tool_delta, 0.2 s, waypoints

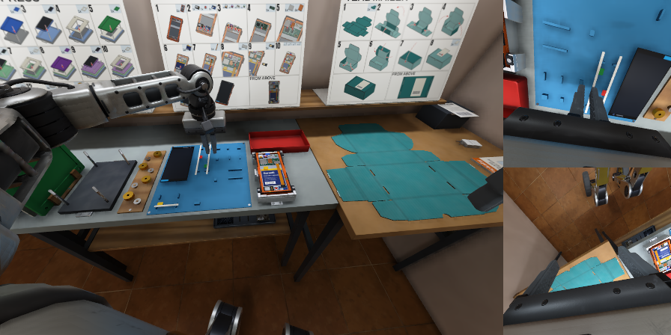R 317 162 98, 0 100 0, -97 0 26, 110. L -130 358 441, 0 100 0, -100 0 -9, 11. Base. Head 15 45. Camera 408, 0 71 71, 100 0 0

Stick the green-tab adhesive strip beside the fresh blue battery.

R500500500 L498513513500500500500 B500500500
